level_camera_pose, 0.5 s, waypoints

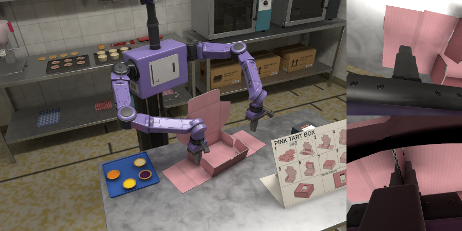R 63 963 1072, 0 100 0, 81 0 58, 6. L 379 895 1229, -2 100 2, -83 0 -56, 0. Base. Camera 1838, -4 54 84, 100 7 0
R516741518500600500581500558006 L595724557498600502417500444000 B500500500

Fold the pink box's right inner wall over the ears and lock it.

R516744518500600500582500558000 L609742567500600500417500444000
